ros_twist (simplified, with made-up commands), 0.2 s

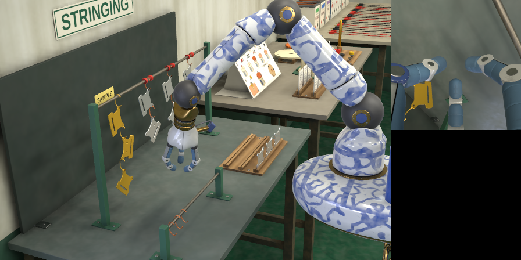R 536 175 156, 23 -19 -95, -38 89 -27, 26, tips 0 -21 146, 18 10 146, -18 10 147. Base. Camera -138 1449 855, 40 -83 -38, -90 -42 -4

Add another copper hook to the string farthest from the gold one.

twist: {linear: {x: -0.119, y: 0.103, z: 0.009}, angular: {x: 0.96, y: 0.11, z: -0.56}}
gripper: {position: 0.026}
thumb: {thumb_x: 0.000, thumb_y: 0.000, thumb_z: 0.000}
index: {index_x: 0.000, index_y: 0.000, index_z: 0.000}
middle: {middle_x: 0.000, middle_y: 0.000, middle_z: 0.000}
cmd_vel: {linear: {x: 0.000, y: 0.000}, angular: {z: 0.00}}
